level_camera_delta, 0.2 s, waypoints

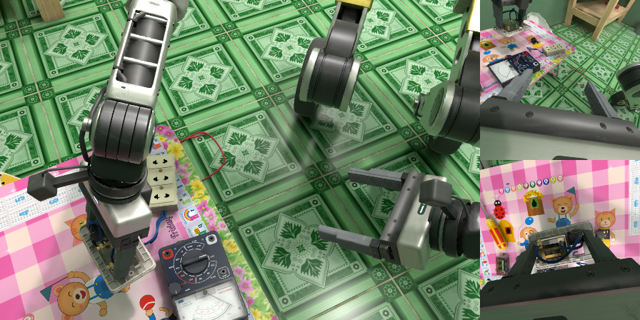R -183 607 263, -27 93 -23, -56 5 83, 79. L 141 557 301, -79 42 45, 50 2 86, 92. Camera 1022, 0 83 55, 100 0 0

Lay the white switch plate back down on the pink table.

R488531489503505504460
